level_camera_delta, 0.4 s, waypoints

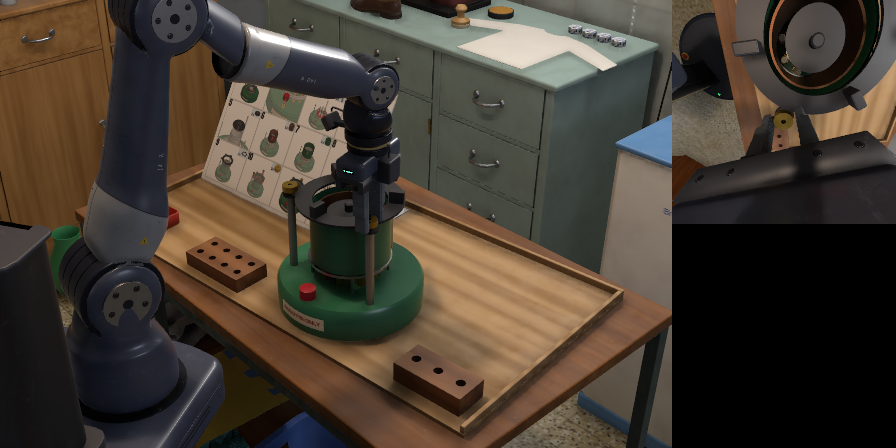R 38 721 1230, 1 100 0, 54 -1 84, 32. Base. Camera 946, -1 51 86, 100 2 0

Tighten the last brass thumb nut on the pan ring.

R500501500499416500500
